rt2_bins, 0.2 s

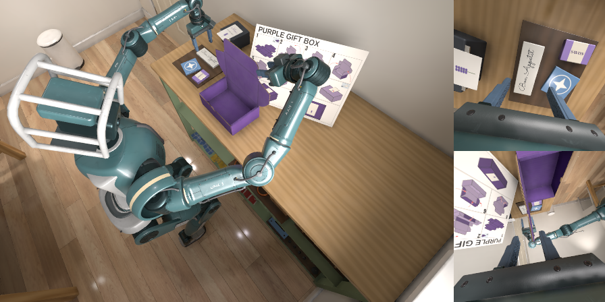R 571 -135 1123, 0 85 -52, -100 0 0, 40. L 611 334 938, 0 0 -100, -100 0 0, 75. Base. Camera 145 -550 1698, 21 41 -89, 77 -63 -11

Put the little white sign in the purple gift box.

0 129 129 129 129 129 127 162 128 128 128 128 128 128 82 128 128 128
